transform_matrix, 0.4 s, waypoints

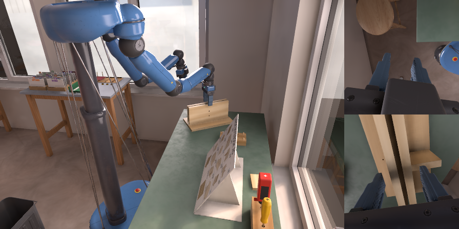R 599 -22 950, 0 0 -100, 16 99 0, 63. L 579 262 998, 19 2 -98, -80 -58 -16, 40. Base. Camera -235 -1308 1648, 36 81 -46, 90 -43 -6
right matrix: -0.987 0.163 -0.004 0.599 0.163 0.987 0.002 -0.022 0.004 0.001 -1.000 0.950; gripper: 0.063
left matrix: 0.574 -0.798 0.187 0.579 -0.813 -0.581 0.015 0.262 0.096 -0.161 -0.982 0.998; gripper: 0.040
base: 0.000 0.000 0.000

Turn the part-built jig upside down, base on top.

right matrix: -0.987 0.163 -0.003 0.599 0.163 0.987 0.003 -0.022 0.004 0.003 -1.000 0.930
left matrix: 0.574 -0.798 0.187 0.578 -0.813 -0.581 0.015 0.262 0.096 -0.161 -0.982 0.997
